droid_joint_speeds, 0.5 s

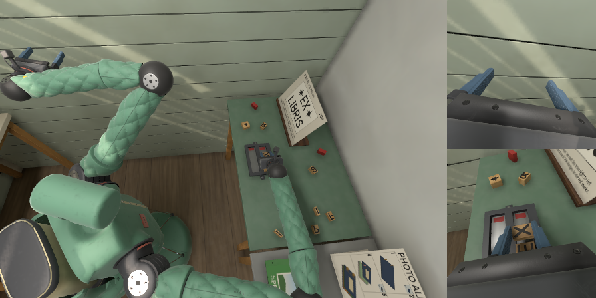R joints 108 52 -113 110 -88 28 0, 835 -142 922, 47 60 -64, 83 -56 9, 41. L joints 129 -7 53 142 121 95 -106, 240 670 1345, 67 74 -7, 73 -67 -10, 110. Torso joints 511. Base. Camera 298 -349 1947, 32 33 -89, 76 -65 4

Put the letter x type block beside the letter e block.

[-0.02, 0.01, -0.01, 0.01, -0.05, -0.02, 0.03, 0.72, 0.00, 0.00, 0.00, 0.00, 0.00, 0.00, 0.00, 0.00, 0.000, 0.000, 0.000, 0.000]
